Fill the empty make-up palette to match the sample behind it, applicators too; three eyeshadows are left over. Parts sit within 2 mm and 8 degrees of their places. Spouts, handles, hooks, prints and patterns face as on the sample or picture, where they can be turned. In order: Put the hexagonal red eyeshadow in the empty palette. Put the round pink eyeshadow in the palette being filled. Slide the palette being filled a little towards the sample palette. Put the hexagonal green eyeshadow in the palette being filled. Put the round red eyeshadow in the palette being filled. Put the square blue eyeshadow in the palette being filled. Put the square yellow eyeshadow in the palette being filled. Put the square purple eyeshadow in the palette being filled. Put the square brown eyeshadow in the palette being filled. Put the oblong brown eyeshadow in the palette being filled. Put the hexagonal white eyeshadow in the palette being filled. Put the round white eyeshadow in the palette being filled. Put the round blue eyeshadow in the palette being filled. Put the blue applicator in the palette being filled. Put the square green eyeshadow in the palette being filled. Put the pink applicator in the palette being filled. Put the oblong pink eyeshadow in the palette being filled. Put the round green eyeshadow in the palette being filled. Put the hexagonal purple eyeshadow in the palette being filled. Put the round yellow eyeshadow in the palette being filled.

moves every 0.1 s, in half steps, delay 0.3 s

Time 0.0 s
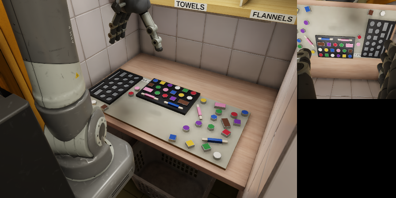C539 R486586438500600500416500555152t500408676i530590678m500590678r470590678e455502345

hold
Ri500503499r500503499
Ri500513494r500513494
Ri500520490r500520490
Ri500527483r500527483
Ri500521485r500521485
Ri500514489r500514489
Ri500507494r500507494
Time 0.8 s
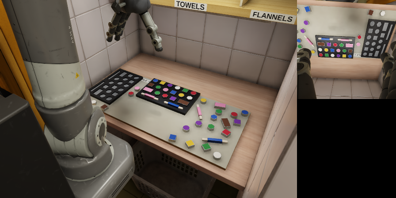C539 R486586438500600500416500555152t500407676i530610668m500590678r470610668e455502345

hold
Rt500501500m500499500
R500502500t500509500m500491500
R499508501500502500500t500512500m500488500
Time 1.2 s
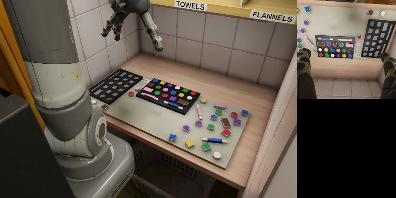C539 R486586438500600500416500555152t500407676i530624657m500590678r470624657e455502345

R496518504500506500500t500511499m500489499
R493528510500510500500t500509499m500490499
R491536513500512500500t500507500m500489500
R489546515500512500500t500507500m500488500
R488550516501512501500t500507500m500488500
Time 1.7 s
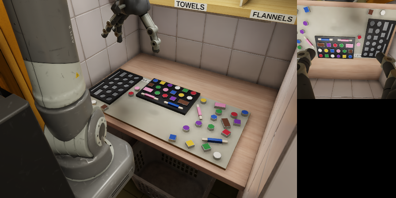C539 R485589438500600500418500558134t500420676i530624657m500577678r470624657e456502346

R488550516501512501500t500507500m500488500
R488550516500512500500t500508500m500488500
R488550516501510499500t500508499m500488500
R488550516503512500500t500509500m500488500
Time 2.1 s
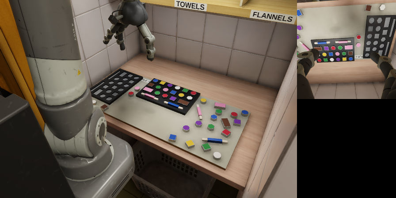C539 R483599442499600500424500565111t500428676i530624657m500562678r470624657e456503352

R488548516503512500500t500509500m500488500
R488548516501512501500t500510500m500488500
R488550516501512501500t500510500m500488500
R488550516500510500500t500510500m500488500
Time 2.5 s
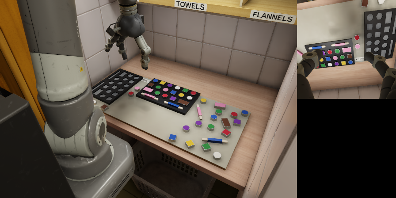C539 R480611446500600500431500572088t500437676i530624657m500548678r470624657e457504358

R488550516501510499500t500510500m500488500
R487550518503512500500t500511500m500490500
R487548518501512501500t500512500m500495500
R489548515501512501500t500512500m500496500
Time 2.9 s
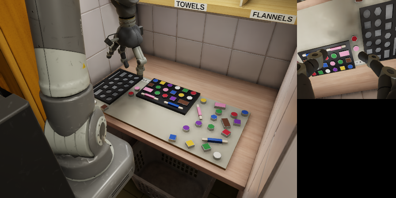C539 R477622449500600500437500578062t500448676i530624657m500533678r470624657e457505366

R489550515501512501500t500512500m500498500
R492550512501512499500t500513500
R493550510501510499500t500502499m500498499
R493544507501510501500t500505498i500497503m500490497r500497503
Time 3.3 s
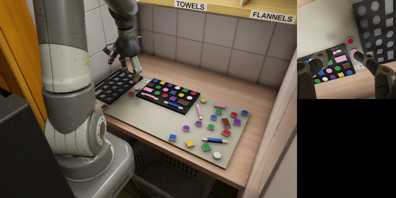C539 R474634453499600501445499584042t500461676i530624657m500525678r470624657e457508375

R496538504501512501500t500505500i500501500m500500501r500501500
R499528501501510499500t500506499i500499501m500495499r500499501
R500518500501506499500t500512497i500496504m500487495r500496504
R500508500t500501500i500500499m500501500r500500499
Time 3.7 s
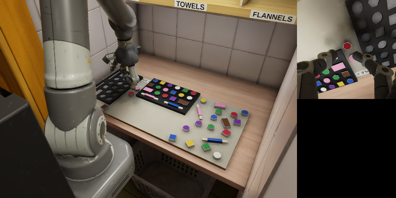C539 R472644455499600501453499588028t500468675i530624658m500520677r470624658e458511382

R501502499501502501500t500499501i500503497m500508502r500503497
R500500500
R500500500500500500500
hold
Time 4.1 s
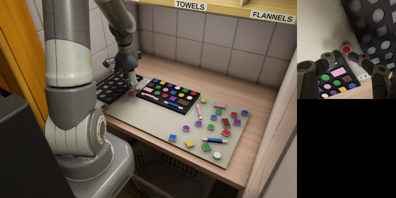C539 R472648455500600501457499590017t500476674i530621660m500516676r470621660e458511384

R500504500
R501512501500502500500
R500522503500504500500
R500528503500504500500
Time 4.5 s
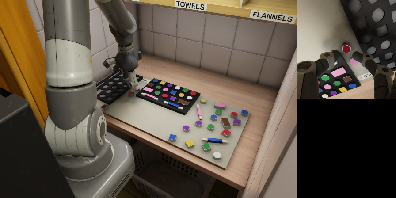C539 R473648455499600501457498590027t500473675i530624657m500524678r470624657e458512384

R500528500
R500526500
R500518500t500504500m500496500
R500508500
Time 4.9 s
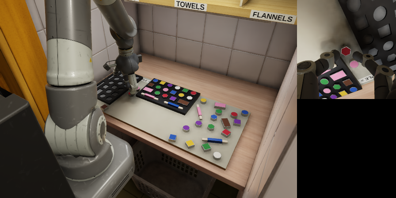C539 R473653456500600501459499591027t500473675i530624657m500524678r470624657e458514388

R500502500t500504500m500496500
Rt500499500m500496500
Rt500501500i500498502m500497499r500498502
Ri500494505r500494505
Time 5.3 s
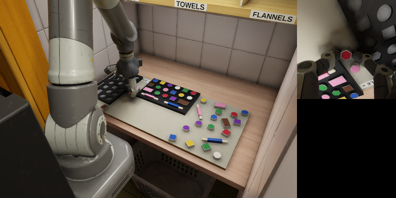C539 R473656456499600501460499591022t500476676i530624657m500521678r470624657e458515390

R501492499t500503499i500493506m500497499r500493506
R501482499i500493505r500493505
R499474501500504500500i500494504r500494504
R497472503500510500500
R495476506500518500500
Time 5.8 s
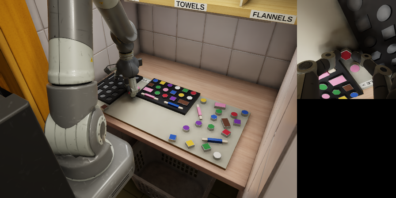C539 R473655456500600502459498591021t500476676i530618663m500520678r470618663e458514388

R490480508500528500500
R488486510500534500500i500499501r500499501
R485492513499536501500
R482496516499536501500e479506511
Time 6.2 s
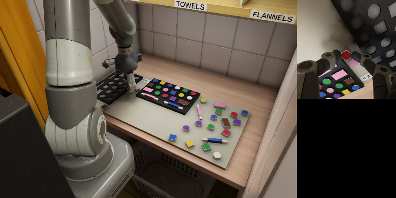C539 R471649457500600502473498596021t500476675i530614665m500521678r470614665e456512385

R482498516499536499500
R482498516499536499500
R485500516500536500500
R485502513500534500500
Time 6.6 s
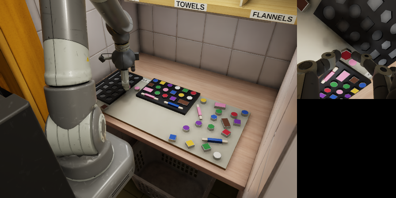C539 R468648460500600501501499600021t500476675i530613666m500521678r470613666e452513387

R482500514500534500500
R484498515501536501500
R484500515501536501500
R484500515500536500500
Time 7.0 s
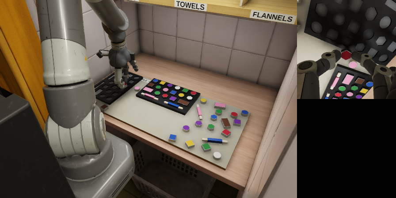C539 R464648464500600500529500596021t500476675i530613666m500521678r470613666e449515390

R482500516500534500500
R482500516500534500500
R485500516500536500500
R484500515500536500500
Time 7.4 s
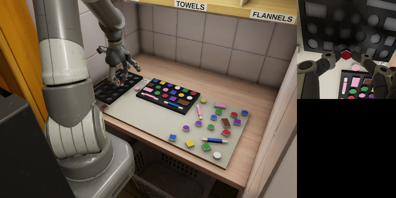C539 R460648467500600501554499584021t500476675i530613666m500521678r470613666e446516392

R484500515500536500500
R484498515500534500500
R484500515500534500500
R484500515500536500500
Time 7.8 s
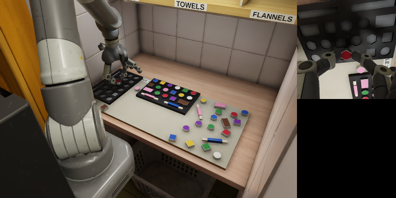C539 R456648471500600500576500565021t500476675i530613666m500521678r470613666e442518394

R484500515500536500500
R484500515500536500500
R482502516500536500500
R484504515501536501500
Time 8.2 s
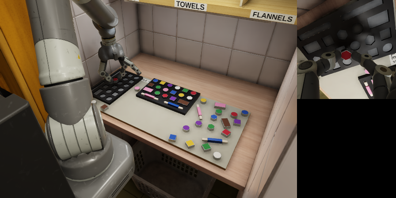C539 R453648474500600500591500542021t500476675i530613666m500521678r470613666e438520396

R484506515501534501500
R485508513500534500500
R486510512500536500500
R490510508501530499500e476512508
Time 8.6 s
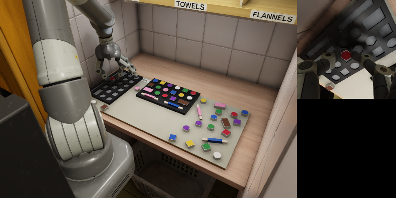C539 R449649478500600500599500515021t500476675i530613666m500521678r470613666e434523398

R496508504501520499500e480510507
R497508503500510500500
R499514501
R500512500
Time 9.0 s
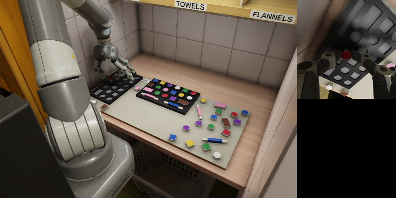C539 R447651479500600500600500492021t500476675i530613666m500521678r470613666e429525400

hold
hold
R501500501500498500500
R501500501500496500500
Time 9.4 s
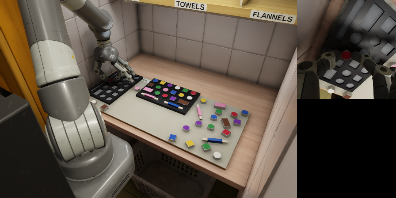C539 R446653480500600500600500491021t500476675i530613666m500521678r470613666e429526402

R501500501
hold
R500502500
R500504500t500502500
Rt500501500m500499500
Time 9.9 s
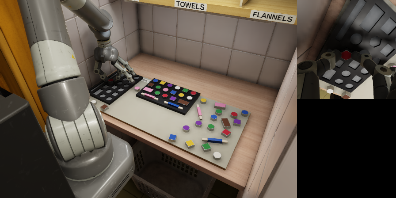C539 R447653480500600500600500493021t500476675i530613666m500521678r470613666e429527402

R501498499t500499500m500501500
R501496499t500498500m500502500
R500494500
R500490500
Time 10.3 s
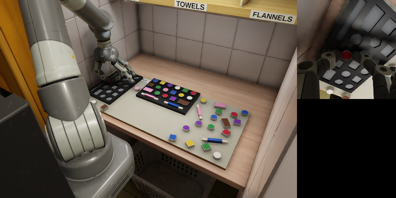C539 R447653480500600500600500493022t500476676i530613666m500521678r470613666e429527402

R500486500500498500500t500497500i500505497m500504500r500505497
R504484498500494500500t500497500i500508494m500504500r500508494
R508484497500490500500i500508494r500508494
R515488492500480500500i500506495m500502500r500506495
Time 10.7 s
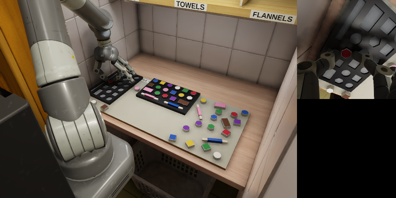C539 R447652480500600500600500493025t500474676i530613666m500523678r470613666e429526401

R524490489500470500500t500499500i500504496r500504496
R532492486500466500500
R536494484500466500500i500502498r500502498
R537498483500466500500i500505496r500505496
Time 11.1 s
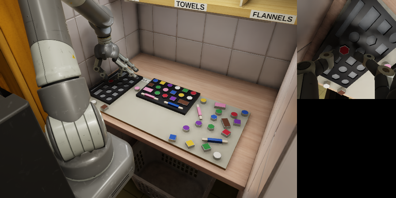C539 R449649479500600500600500505032t500472676i530623658m500527678r470623658e432523399

R537500483500468500500
R537500483500468500500i500503497r500503497
R539498484500466500500
R537500483500466500500
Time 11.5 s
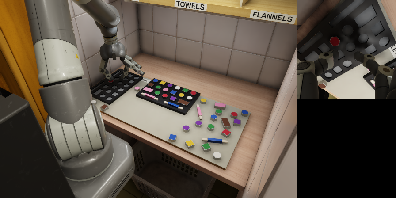C539 R457648475500600500595500532033t500471676i530623659m500527678r470623659e439521397

R537502483499468499500
R536500484500468497500
R536500484500466500500
R537504483500466500500
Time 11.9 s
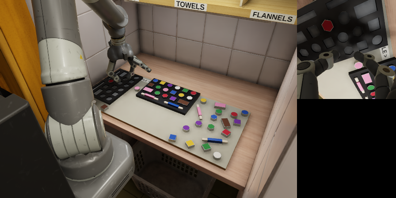C539 R466648472500600500583500555033t500471676i530625657m500527678r470624657e445519396

R539506484500468500500
R532506486500468500500
R526506489500468500500
R518508492500476500500
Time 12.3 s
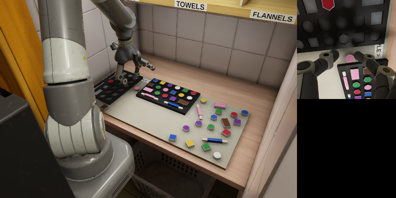C539 R474649468501600501566499575033t500471676i530625657m500527678r470625657e450517394

R511506494500486500500
R506502497500494500500
hold
hold
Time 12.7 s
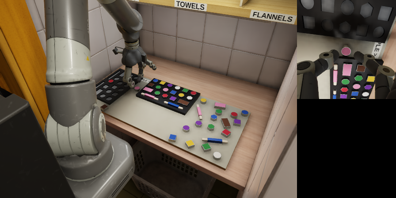C539 R479650466500600501549499587033t500471676i530625657m500527678r470625657e454517394

hold
R500514500
R499526501
R499528501
R500522500t500504500m500496500
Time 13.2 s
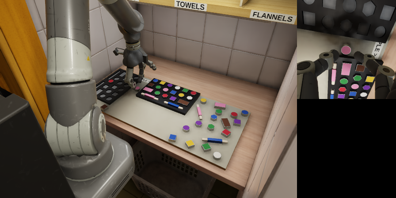C539 R480651466500600501547499588033t500471676i530625657m500527678r470625657e454518395

R501512499t500505500m500495500
R501506499t500505500m500495500
Rt500505500m500495500
Rt500505500m500499500
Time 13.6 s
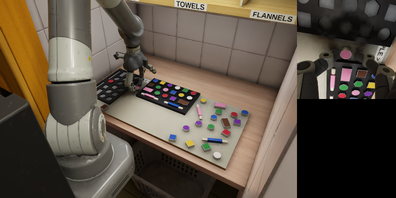C539 R479656466500600501547499588031t500472676i530625657m500526678r470625657e454519398

Rt500502499i500499501m500496498r500499501
R501500501i500495505r500495505
R501490501t500503499i500493506m500494498r500493506
R499478501m500495499
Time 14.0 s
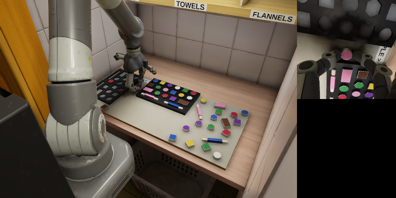C539 R479656466500600501547499588023t500476676i530625657m500523678r470624657e454520398

R489472506
R477474514i500496503r500496503
R454478526
R435482536
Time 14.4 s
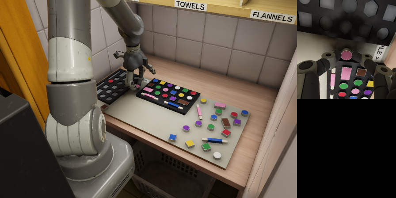C539 R479652467500600501548499588023t500476676i530618663m500522678r470618663e454518396

R427492542497502500500i500497502r500497502e464514519
R431502540e464518524
R448510531
R468514517
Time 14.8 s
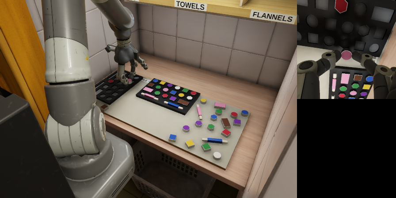C539 R466649474500600500548500588023t500476676i530615665m500522678r470615665e448519397

R486516506
R496516502
R500510500
R501502499501502501500
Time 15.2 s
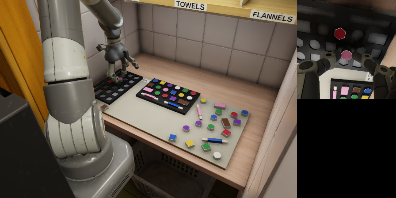C539 R458652478500600500548500587023t500476676i530613666m500522678r470613666e444523401

hold
hold
R500500500
R500502500
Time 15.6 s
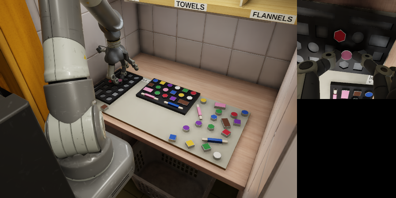C539 R458653478500600500549500587023t500476676i530613666m500522678r470613666e444523402

R500504500
Rt500502499m500497499
Rt500501500m500499500
R500498500t500499500m500501500
Rt500498500m500502500
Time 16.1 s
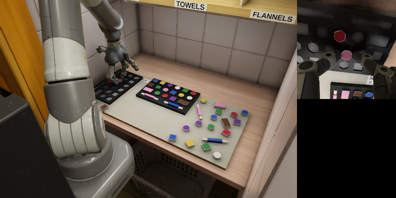C539 R457653478500600500549500587023t500476676i530613666m500522678r470613666e444523402

R500496500t500497500m500502500
R500488500t500498500
R501482499i500504497r500504497
R505482491500502500500i500507494r500507494
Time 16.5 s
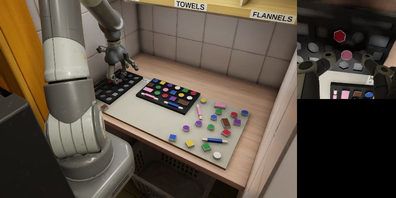C539 R457653478500600500549500587026t500475676i530613666m500524678r470613666e444523402

R509486481500504500500t500505500i500511491m500495500r500511491
R517490467500508500500t500506500
R523494456500514500500m500495500
R521502462499512499500t500503499i500499501m500495499r500499501
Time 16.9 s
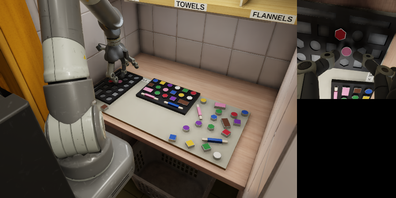C539 R458650477500600500550500586028t500473676i530618662m500524678r470618662e445520399

R514508475499506499500t500501500i500501500m500499500r500501500
R507508490500504500500t500501500m500499500
hold
hold
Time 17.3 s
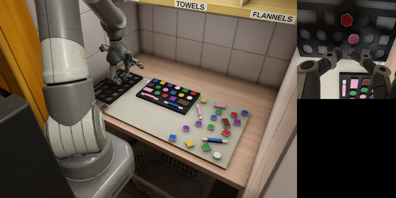C539 R463649469500600500557500582016t500479676i530623658m500518678r470623658e446517394

hold
R500510500
R501518499
R503518500
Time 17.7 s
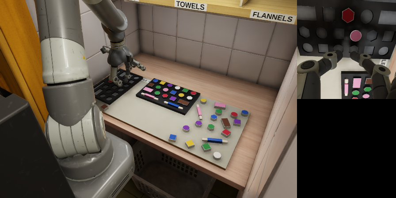C539 R463650468500600500558500581015t500479676i530625657m500518678r470625657e446517394

R503514500
R501510499
R501506499
R501502499
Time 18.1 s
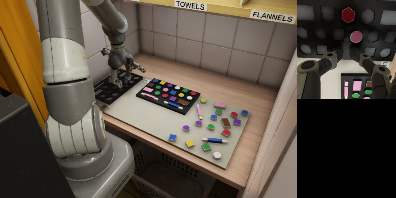C539 R463653468500600500558500581015t500479676i530625657m500518678r470625657e446519396

R506500497
R511500494
R514500491
R516500488
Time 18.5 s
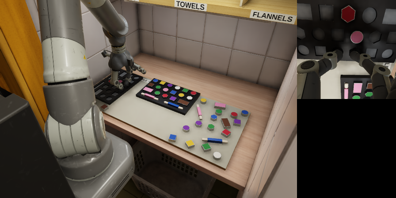C539 R464655468500600500558500581015t500479676i530625657m500518678r470625657e447519397

R518500486
R518500486
R516500488
R514500491
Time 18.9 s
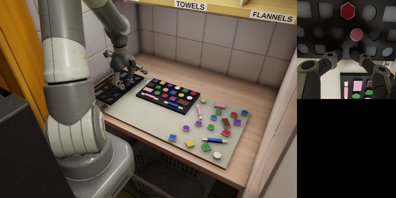C539 R467655466500600501558500581015t500480676i530625657m500518678r470625657e448518396

R508500494
R504498498m500501500
R500492500
R499478501
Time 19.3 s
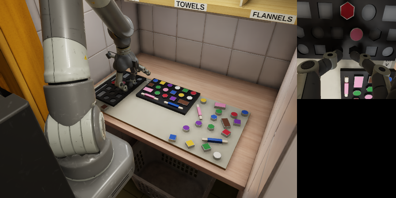C539 R469655464500600501558500581015t500480676i530625657m500518678r470625657e449518395

R497468500
R499478499
R500494500
hold
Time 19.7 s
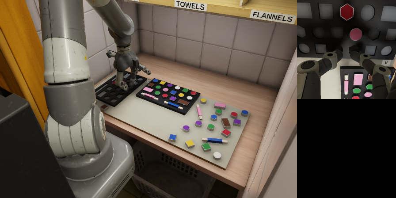C539 R470651464500600501558500581016t500480676i530625657m500519678r470625657e449516392

hold
R508494494500496500500t500496500m500504500
R519490485500494500500t500492500m500507500
R537488471500488500500
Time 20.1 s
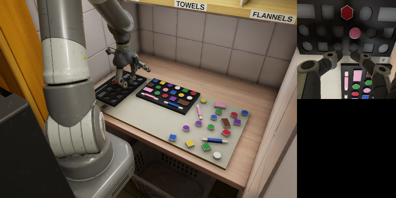C539 R470650464500600500558500581016t500480676i530625657m500519678r470625657e449516392

R552490458500482500500m500504500
R568490446500482500500
R581492435500482500500
R585494434500482500500
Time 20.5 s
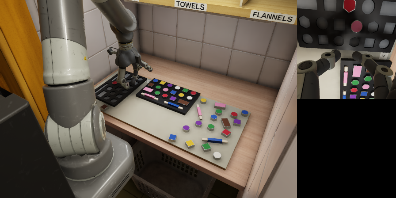C539 R476648460500600501552499586029t500473676i530625657m500525678r470625657e453513387

R585498434499482499500
R583500435499482499500
R583498435500482500500
R583500432500480500500
